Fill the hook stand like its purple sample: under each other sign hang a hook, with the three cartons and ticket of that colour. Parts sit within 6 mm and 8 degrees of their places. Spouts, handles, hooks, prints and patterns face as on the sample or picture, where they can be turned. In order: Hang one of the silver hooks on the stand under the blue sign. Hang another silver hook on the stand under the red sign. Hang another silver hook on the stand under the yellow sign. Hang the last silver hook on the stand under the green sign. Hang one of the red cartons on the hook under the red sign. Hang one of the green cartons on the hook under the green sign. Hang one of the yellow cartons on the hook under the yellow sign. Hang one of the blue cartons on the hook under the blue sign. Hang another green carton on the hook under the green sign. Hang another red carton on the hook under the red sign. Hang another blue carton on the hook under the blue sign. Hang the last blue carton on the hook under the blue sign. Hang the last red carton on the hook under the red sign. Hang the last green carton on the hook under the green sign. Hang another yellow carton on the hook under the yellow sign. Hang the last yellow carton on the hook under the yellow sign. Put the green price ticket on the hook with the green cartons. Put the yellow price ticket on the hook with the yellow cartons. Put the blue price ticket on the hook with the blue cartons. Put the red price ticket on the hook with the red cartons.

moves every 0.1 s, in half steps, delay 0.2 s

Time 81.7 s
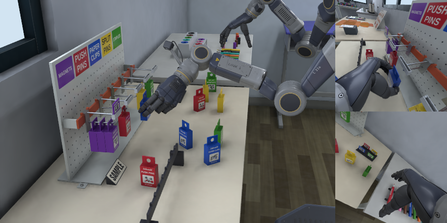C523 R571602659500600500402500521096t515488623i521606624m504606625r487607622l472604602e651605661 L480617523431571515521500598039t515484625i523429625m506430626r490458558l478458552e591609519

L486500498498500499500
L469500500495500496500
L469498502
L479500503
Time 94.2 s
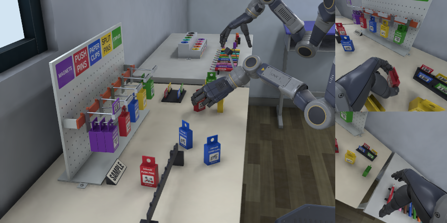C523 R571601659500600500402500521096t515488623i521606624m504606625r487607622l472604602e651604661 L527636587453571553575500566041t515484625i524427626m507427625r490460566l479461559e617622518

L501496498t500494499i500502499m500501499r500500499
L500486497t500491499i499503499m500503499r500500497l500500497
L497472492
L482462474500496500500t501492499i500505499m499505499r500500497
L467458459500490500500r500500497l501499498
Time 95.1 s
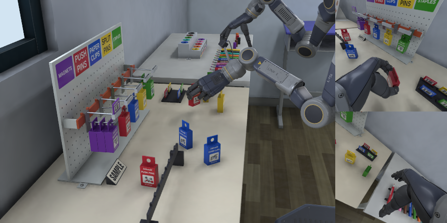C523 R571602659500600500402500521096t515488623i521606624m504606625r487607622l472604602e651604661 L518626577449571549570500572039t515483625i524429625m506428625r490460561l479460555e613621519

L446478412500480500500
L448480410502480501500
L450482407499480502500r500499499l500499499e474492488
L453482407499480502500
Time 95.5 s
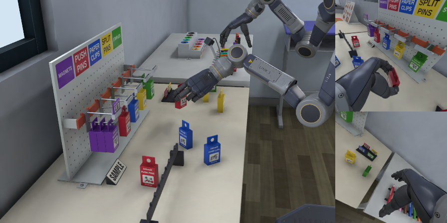C523 R571602659500600500402500521096t515488623i521606624m504606625r487607622l472604602e651604661 L506621558443571541558500581039t515483625i524429625m506428625r490459559l479460553e608619518

L454484406500480500500
L456482407500480500500
L457484405500478500500
L458486404500480500500
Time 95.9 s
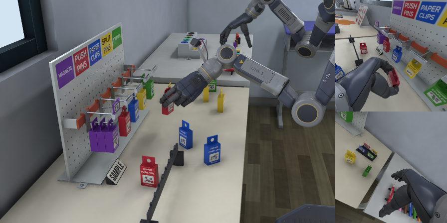C523 R571601659500600500402500521096t515488623i521606624m504606625r487607622l472604602e651605661 L495617537437571532545500589039t515483625i524429625m506428625r490459558l478459552e602617516

L461488404500480500500
L463488402499480502500i499504500r499499499
L463490408499482502500
L464492419502484501500
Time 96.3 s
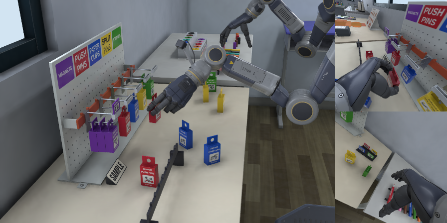C523 R571601659500600500402500521096t515488623i521606624m504606625r487607622l472604602e651605661 L485614517433571522531500595039t515483625i524429625m506428625r490459558l478459552e596613514

L464496440502488501500
L464500462
L480502480
hold
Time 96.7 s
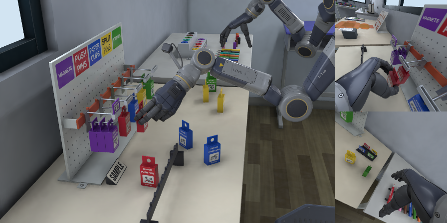C523 R571601658500600500402500521096t515488623i521606624m504606625r487607622l472604602e651605661 L477614501431571516522500598039t515483625i524428626m506428625r490458557l478459552e589609511

L503498500
hold
hold
hold
hold
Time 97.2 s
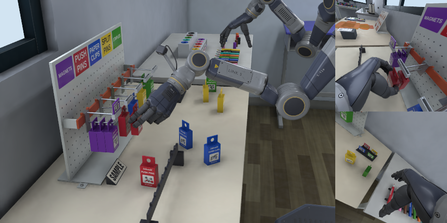C523 R571601658500600500402500521096t515488623i521606624m504606625r487607622l472604602e651605661 L475614500431571515522500598039t515483625i524428626m506428625r490458557l478459552e589609511

L502498501
hold
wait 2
L487498500499498502500
L470498501
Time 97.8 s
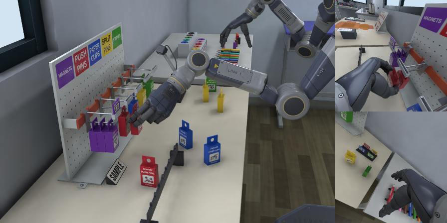C523 R571601658500600500402500521096t515488623i521606624m504606625r487607622l472604602e651605661 L475614500431570515522500598039t515483625i524428626m506428625r490458557l478459552e589609511

L472498502
L482498503
L485500503
L485504503
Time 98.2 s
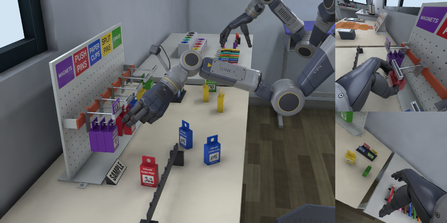C523 R571602658500600500402500521096t515488623i521606624m504606625r487607622l472604602e651605661 L469614500430570514521501598039t515483625i524428626m506428625r490458557l478459552e585605512

L487504502
L489502504t500494499i500503499m500503499
L493502502t500498500i500501500m500501500
L498502499t500501500i500499500m500499500
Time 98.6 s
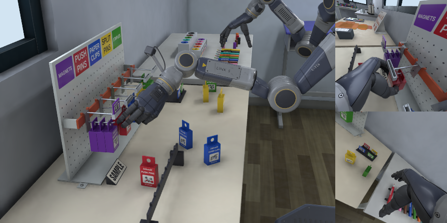C523 R571601658500600500402500521096t515488623i521606624m504606625r487607622l472604602e651605661 L466615501430570514521501598039t515483625i524428626m506428625r490458557l478459552e582602512

Lt500502500i500498500m500498500
Lt500503500i500496500m500496500
Lt500504500i500495500m500496500
Lt500507500i500489500m500490500r500501504l500501502
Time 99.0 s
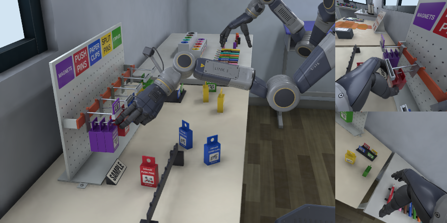C523 R571601658500600500402500521096t515488623i521606624m504606625r487607622l472604602e651605661 L465615501430570514521501598044t515485625i524426626m506426626r490458557l478459552e582602512

Lt500504500i500492500l501503503
Ll501503504
Lr500500502l501502503
Lr500500502l500500502
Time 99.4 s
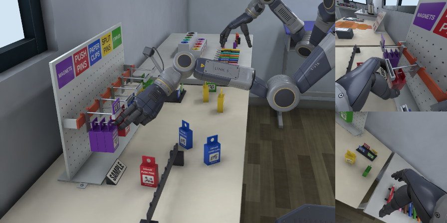C523 R571601658500600500402500521096t515488623i521606624m504606625r487607622l472604602e651605661 L465615501430570514521501598059t515490625i524416626m506416626r490459561l479462556e582602512

L508498499500498500500r500500502l500500502
L527496502500494500500r500500502
L546492508500486500500r500500502
L560492519500478500500r500500502l501499501
L566492533500472500500
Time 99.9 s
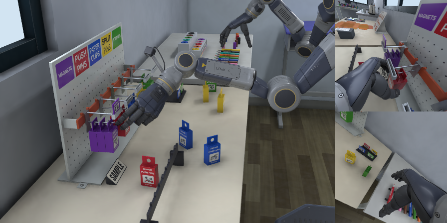C523 R571601658500600500402500521096t515488623i521606624m504606625r487607622l472604602e651605661 L469615502430570512517501598059t515491625i524416626m506416626r490459564l478462558e585605513

L570492541500468500500l500499501e515510523
L573492544500466500500r500501501
L574494542500464500500
L576496541500464500500
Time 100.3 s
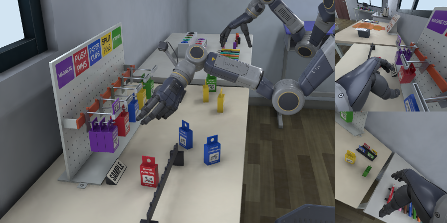C523 R571602659500600500402500521096t515488623i521606624m504606625r487607622l472604602e651605662 L483613508429570497496501600059t515491625i524416626m506416626r490459565l479461559e589608519

L575498538501466498500
L577500537501466498500
L579502534501464498500
L577504529500466500500e516496540
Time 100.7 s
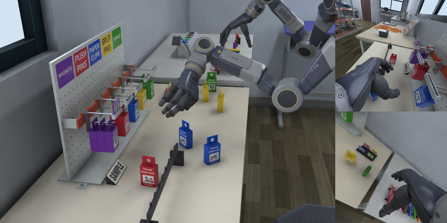C523 R571601659500600500402500521096t515488623i521606624m504606625r487607622l472604602e651605662 L499612517432570479471500596059t515491625i524416626m506416626r490460566l478461559e591608525

L571508524500468500500e522498545
L564514518501474498500e524500539
L548520509501482498500e523506528
L530520502500490500500e520506517
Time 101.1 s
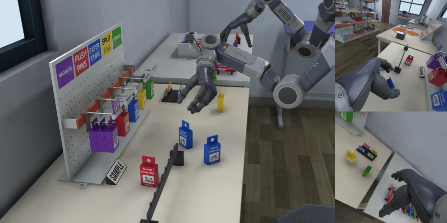C523 R571602659500600500402500521096t515488623i521606624m504606625r487607622l472604602e651604661 L515614522439570464449500586059t515491625i524416626m506416626r490460566l478461559e596609533

L515512497e511502509
Le502498504
hold
hold
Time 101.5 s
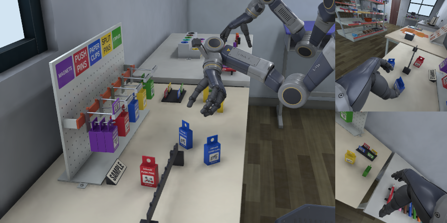C523 R571601659500600500402500521096t515488623i521606624m504606625r487607622l472604602e651604661 L521617523441570460444500583059t515491625i524416626m506416626r490460566l478461559e600610535

L492518494e500498506
L483540486e505500510
L479554482e505498512
L476558482e499496510
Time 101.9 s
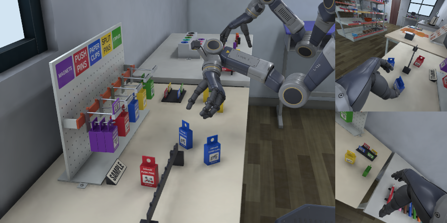C523 R571602659500600500402500521096t515488623i521606624m504606625r487607622l472604602e651604661 L519621522441570460444500583059t515491625i524416626m506416626r490460566l478461559e600610536

L476558482
L477554481t500497500i500503500m500504500
L482546482501500498500t500496500i500504500m500505500
L488534487i500504500m500505500
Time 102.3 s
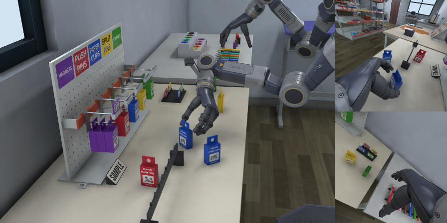C523 R571602659500600500402500521096t515488623i521606624m504606625r487607622l472604602e651605661 L513634518441570460444500583058t515490625i524417626m506417626r490460566l478461559e600609537

L495518493t500496500i500505500m500506500
L500504497t500496500i500505500m500506500
Lt500496500i500506500m500506500
Lt500496500i500506500m500506500
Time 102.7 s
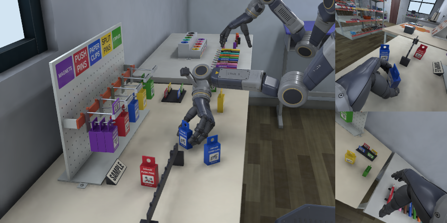C523 R571601659500600500402500521096t515488623i521606624m504606625r487607622l472604602e651605661 L511639517442571460444500583046t515485625i524423626m506425626r490460566l478461559e598609536

Lt500495500i500506500m500506500
Lt500500499i500507500m500500499
Lt500496499i500502499m500502499
Lt501491499i499503499m500504499r500500498l501500498
